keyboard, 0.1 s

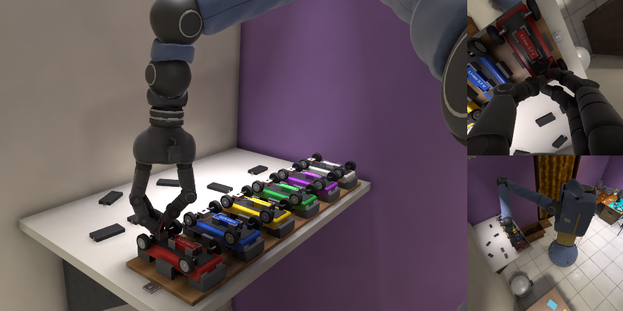R -124 346 675, -6 99 -9, -95 -8 -30, 0, tips 0 -7 174, 15 16 180, -15 0 173. Base. Camera 1231, 1 31 95, 100 -3 0

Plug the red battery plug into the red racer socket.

-
